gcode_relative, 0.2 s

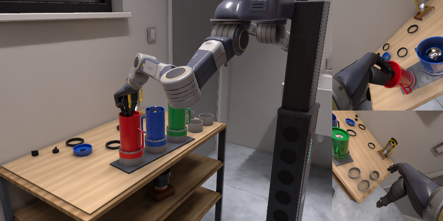R 391 -310 348, -1 -2 -100, 93 37 -2, 96, tips 15 -12 123, 24 106 124, 6 107 125, -10 40 66, -22 40 59. L 446 312 234, -2 2 -100, -100 8 2, 3, tips 15 -39 124, 24 -60 126, 6 -56 125, -10 -41 61, -22 -40 55. Base. Camera -345 1141 615, 56 -77 -31, -81 -59 -1

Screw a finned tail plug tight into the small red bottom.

T2 G91 G1 X0.2 Y0.7 Z-0.3 A-0.3 B-0.2 C-6.6 S0.0
T2 M100 (thumb) 0.2 -2.3 -1.1
T2 M100 (index) 0.2 1.0 -0.3
T2 M100 (middle) 0.3 1.4 -1.3
T2 M100 (ring) 0.1 -0.7 -1.3
